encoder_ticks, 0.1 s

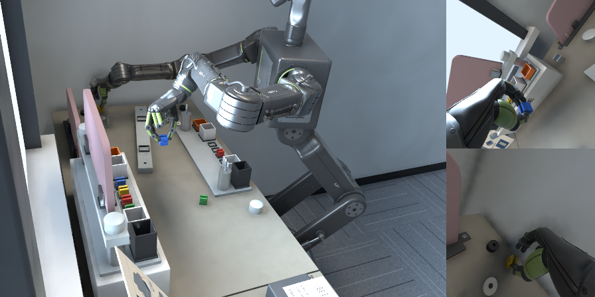R joints 58 20 -49 55 1 -81 78, 682 -324 52, 13 -18 -98, 59 -78 22, 33, tips 15 23 124, 24 71 126, 6 71 125, -10 40 66, -21 39 60. L joints 106 48 -98 128 62 -104 78, 429 235 229, -7 37 -92, -98 -18 0, 18, tips 15 -30 124, 24 -63 125, 6 -63 125, -10 -43 56, -22 -41 51. Torso joints 363. Base. Camera 450 1314 879, -15 -83 -53, -99 12 10
2704,2279,1490,2673,2059,1132,2938,33,15,23,124,24,71,126,6,71,125,-10,40,66,-21,39,60,3255,2591,930,3504,2754,860,2935,18,15,-30,124,24,-63,125,6,-63,125,-10,-43,56,-22,-41,51,363,0,0,2048

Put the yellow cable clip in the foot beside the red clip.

2699,2274,1489,2656,2053,1145,2945,31,15,25,124,24,68,126,6,68,125,-10,41,65,-21,39,59,3255,2591,930,3504,2754,860,2934,3,17,-50,117,22,-54,122,6,-53,121,-11,-43,55,-21,-41,52,363,0,0,2048
